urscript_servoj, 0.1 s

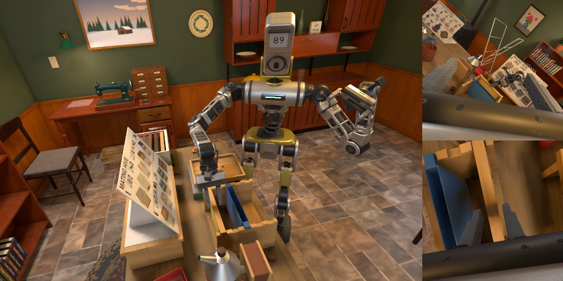R joints 67 27 -58 64 -117 75 0, 637 -175 163, 35 20 -91, 49 -87 0, 33. L joints 31 36 30 139 -102 85 28, 395 254 488, 83 -56 -7, -49 -78 39, 110. Torso joints 468. Base. Camera 1245 25 826, -82 -26 -51, -28 96 -5
servoj([1.1740, 0.4690, -1.0103, 1.1197, -2.0506, 1.3123, -0.0008]) # right
rq_move(179) # right
servoj([0.5358, 0.6207, 0.5295, 2.4178, -1.7751, 1.4808, 0.4933]) # left
rq_move(0) # left
set_torso([0.468])
set_base([0.000, 0.000, 0.0000])

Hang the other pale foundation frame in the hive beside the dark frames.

servoj([1.1487, 0.4731, -1.0190, 1.1303, -2.0653, 1.2834, 0.0062]) # right
set_base([0.000, 0.000, -0.0002])
